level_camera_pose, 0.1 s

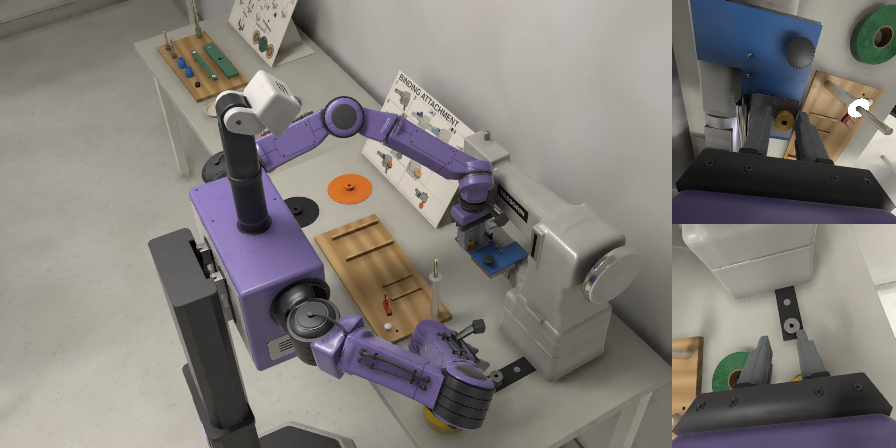R 232 1510 1069, 57 77 30, 46 0 -89, 34. L 246 1414 1361, 0 100 0, -87 0 -50, 33. Base. Camera 1627, -4 70 71, 100 6 0
R558878517557577530546500411034 L561853590500600500413500450033 B500500500

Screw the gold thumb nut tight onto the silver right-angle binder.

R558877517 L561853590500600500400500500001
